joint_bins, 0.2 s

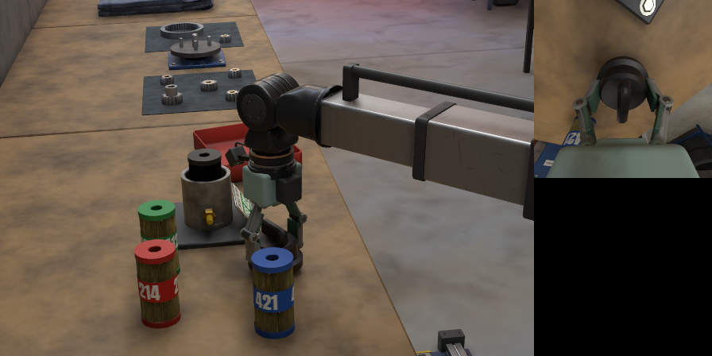R joints -46 91 123 123 0 -91 -166, 542 507 34, 0 0 -100, 53 -85 0, 66. Torso joints 618. Base. Camera -599 632 646, 91 -9 -40, -12 -99 -3

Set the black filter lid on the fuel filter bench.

128 128 128 128 128 128 128 253 128 128 128 128
